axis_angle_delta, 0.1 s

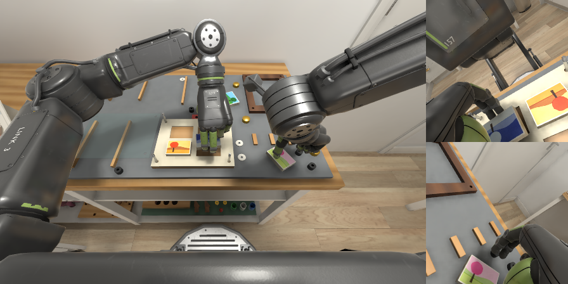R 325 -192 64, -1 -1 -100, 50 -87 1, 53, tips 15 13 124, 24 81 126, 6 81 125, -10 40 66, -22 39 60. L 358 12 62, 0 0 -100, 99 11 0, 41, tips 15 -18 124, 24 -74 125, 6 -74 125, -10 -42 56, -22 -41 51. Base. Head 0 54. Camera 95 -1 410, 59 0 -81, 0 -100 0

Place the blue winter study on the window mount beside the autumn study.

right position: 0.0 0.0 0.0; gripper: 5.3; thumb: 0.0 0.0 0.0; index: 0.0 0.1 0.0; middle: 0.0 0.0 0.0; ring: 0.0 0.1 0.0; little: 0.0 0.0 0.0
left position: -0.8 -0.1 -0.4; rotation: 0.01 0.03 -1.00 5.1; gripper: 2.7; thumb: 0.1 -1.2 -0.2; index: -0.1 0.7 -0.1; middle: 0.0 0.5 -0.2; ring: -0.1 0.0 0.1; little: 0.1 0.1 0.1
head: 0.1 0.0
